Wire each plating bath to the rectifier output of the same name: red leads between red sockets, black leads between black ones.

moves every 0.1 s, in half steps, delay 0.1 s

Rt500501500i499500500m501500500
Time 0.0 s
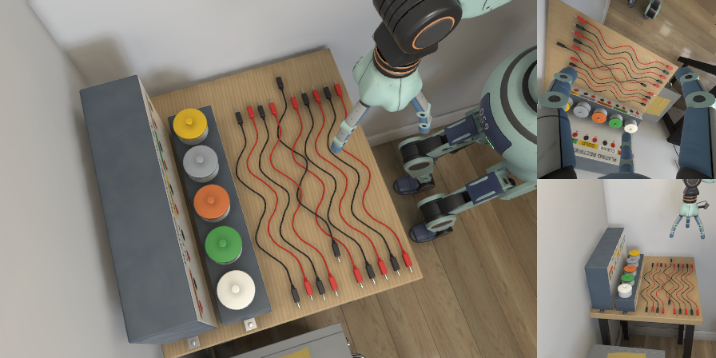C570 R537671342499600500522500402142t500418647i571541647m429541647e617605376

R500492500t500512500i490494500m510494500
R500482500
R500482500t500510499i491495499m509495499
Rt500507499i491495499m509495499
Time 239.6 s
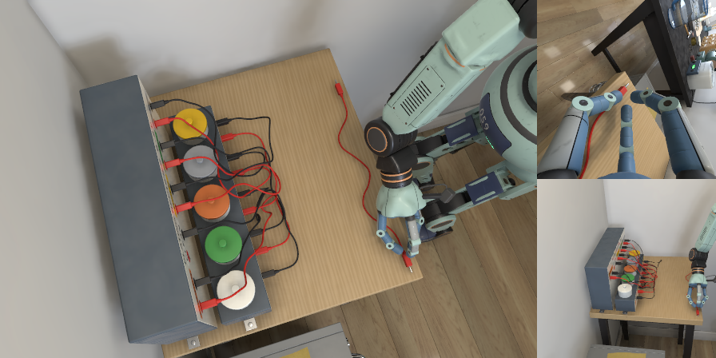C570 R565746302520565427426461445015t500484647i513508646m487508646e586627364

R502526487
R500524496
R502518499t500501500
R501510502t500505498i495497498m505497498
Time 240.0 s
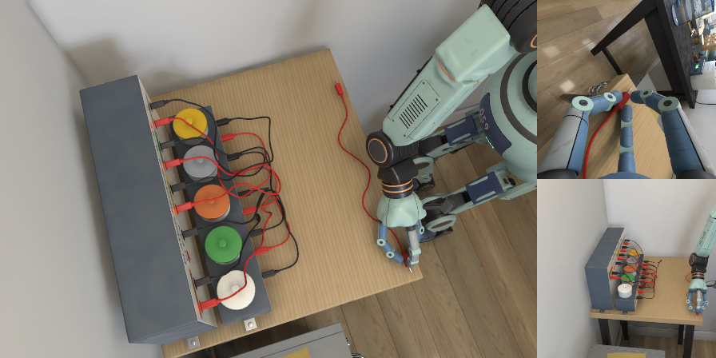C570 R565751299520565426426461446015t500485647i513508646m487508646e583630361

R500508500t500509496i489494494m511493494
Rt500511495i485491491m516489491
R497506499m514489491
Ri492496496m514487491
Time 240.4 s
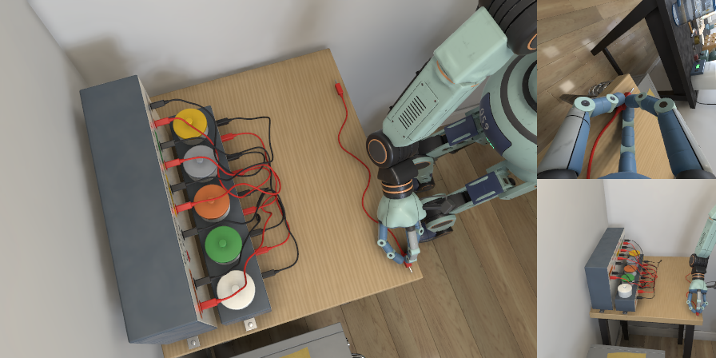C570 R566752299520564426425461446004t500489645i505503642m490509646e583631360

R500506500i493496496
R500504500m513487490
R500494500
R500482500
R499466505t500508496i497499499m510488492
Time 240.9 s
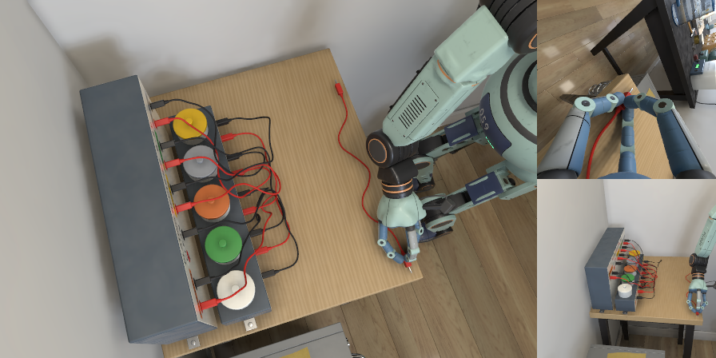C570 R566751299520565426425461446003t500488646i503502641m490509646e583631361

R497454511t500506497i500502501m508489494
R496450514
R496454514m508489494
R498472508
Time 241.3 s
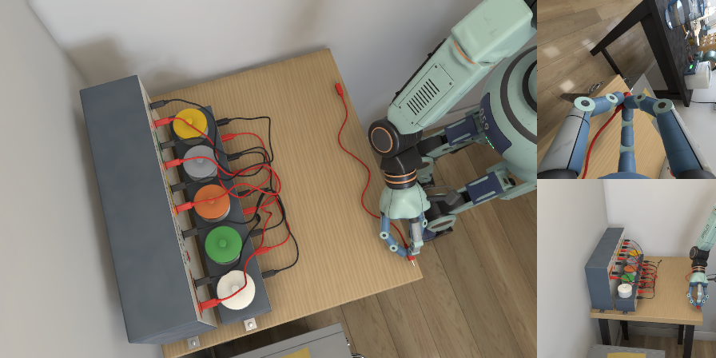C570 R565741301520565426426461446004t500487646i503503642m489508646e588625364

hold
hold
hold
R480490493510510501500i500499500m507488494
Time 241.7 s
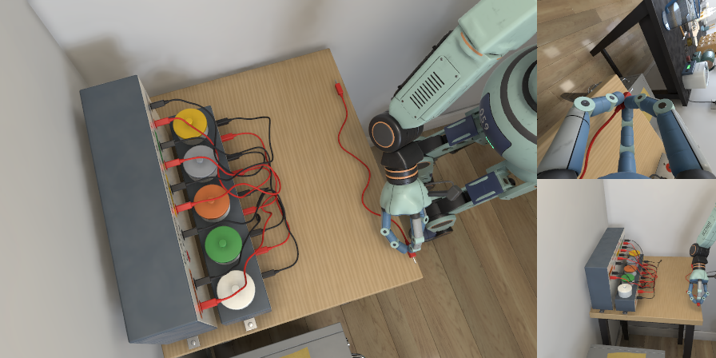C570 R565739302520565426426461446004t500487646i503503642m489508646e590622365

R459480485519522505500
R443470477525534507500
R433468476525542507500t500505498i502501501m505493497
R430466475521550509500t500507497i501500500m506492496
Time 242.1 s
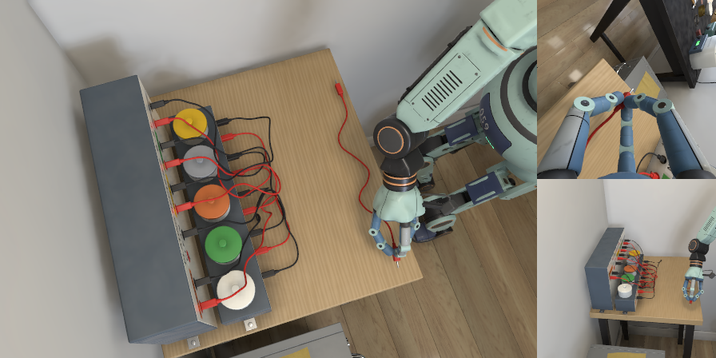C570 R555735299504575434417466456004t500487646i503502642m489507646e596618365

R429468474517554509500t500508496i499499499m508491494
R432474474511556507500t500509495i497498497m509490493
R436484477507558508500t500510495i496497497m510489492
R439492478501560509500t500511494i495497497m511487491
